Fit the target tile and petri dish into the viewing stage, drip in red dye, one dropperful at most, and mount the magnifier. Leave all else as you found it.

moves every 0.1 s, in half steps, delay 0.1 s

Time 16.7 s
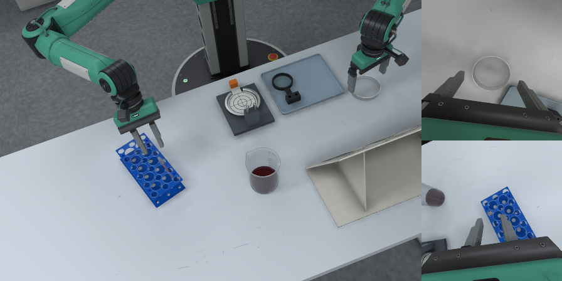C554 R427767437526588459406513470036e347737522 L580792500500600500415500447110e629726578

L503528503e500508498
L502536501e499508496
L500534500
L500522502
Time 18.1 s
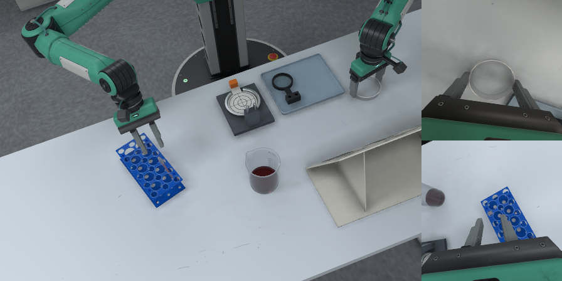C554 R427767437526588459406513470036e347736522 L581799501500600500415500447089e628728578

L488448501
L471438499
L446446497
L423460497e475476457
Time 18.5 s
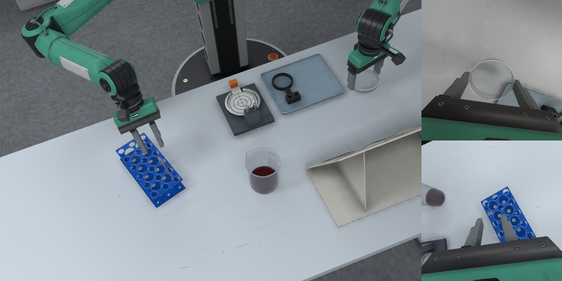C554 R427767437526588459406513470036e347736522 L577789500500600500415500447089e628725577

L404468496
L396468496
L391468495
L394470496498500500500
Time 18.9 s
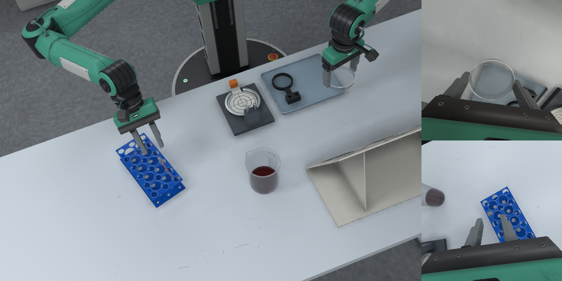C554 R427767437525588459406513470036e347737522 L557782499500600500415500447089e622721567

L394470496e444482436
L392470497e438478435
L391470495e432480435
L391474495e428486438
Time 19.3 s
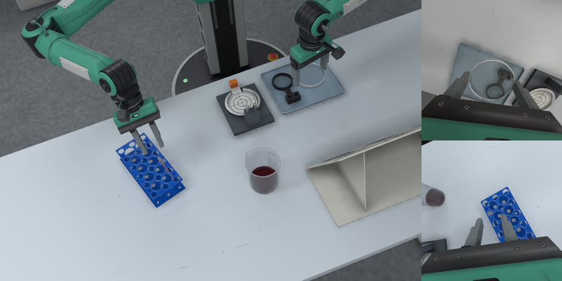C554 R427767437526588459406513470036e347737522 L535776497500600500415500447089e611717553

L393478494e422490439
L392482497e422492444
L392488497e416490447
L392492497
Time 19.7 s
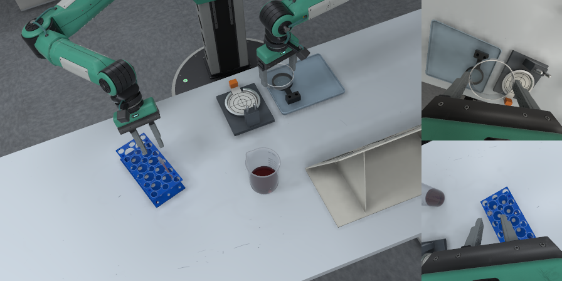C554 R427767437526588459406513470036e347737522 L512772495500600500415500447089e595714540

L398498497
L406498497
L432500499
L456500499
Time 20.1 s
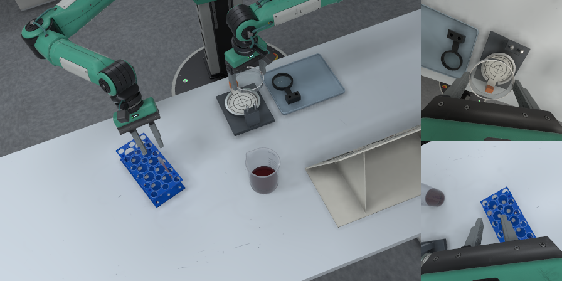C554 R427767437526588459406514470036e347737522 L491772493500600500415500447089e577713531

L482500501
hold
hold
hold
L500498502
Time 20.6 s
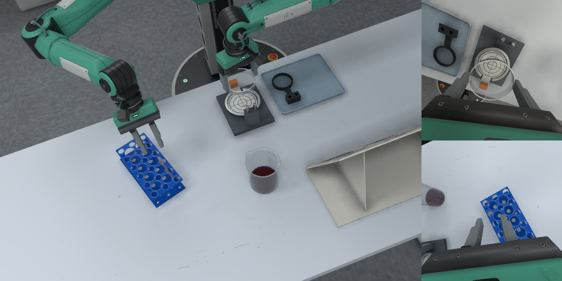C554 R427767437526588459406514470036e347737522 L487772493500600500415500447089e572714529

L500506502
L500518502
L502542501e501520498
L502568500e497532495
L502580500500500502500e499546494
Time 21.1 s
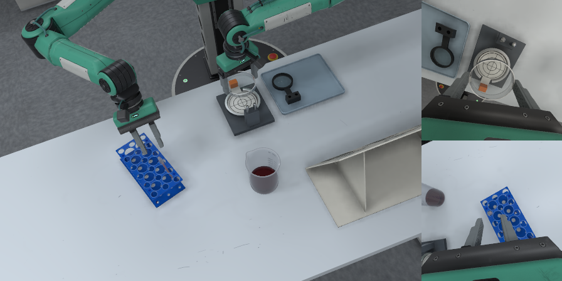C554 R427767437526588459406514470036e347737522 L487777493500600500415500447089e572716529

L500574502e497546495
L502556501e497534497
L500536502
L500518502
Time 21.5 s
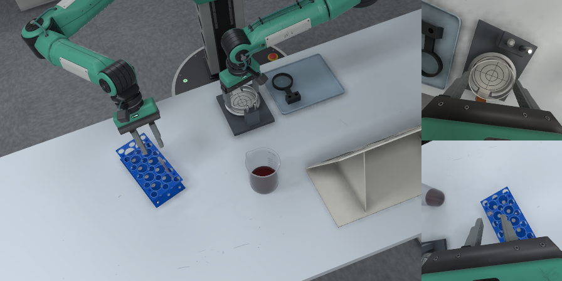C554 R427767437526588459406514470036e347737522 L487792493499600500415500447089e572724528

hold
hold
R507510496 L502500501500500500516
R512522489 L502498501
